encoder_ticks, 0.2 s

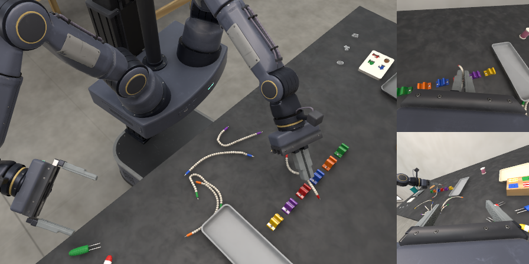R joints 100 14 14 99 62 91 66, 270 -537 131, 89 37 -27, 27 -90 -35, 110. L joints -64 62 -49 78 44 20 158, 614 -153 86, 66 -31 -68, -43 -90 0, 5. Torso joints 374. Camera 640 -595 793, -35 44 -82, 79 61 -1
3184,2207,2204,3177,2748,3082,2796,110,1323,2756,1496,2931,2551,2276,3846,5,374

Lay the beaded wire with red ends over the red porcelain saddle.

3184,2208,2204,3176,2748,3082,2796,110,1351,2798,1503,2899,2578,2259,3845,0,374
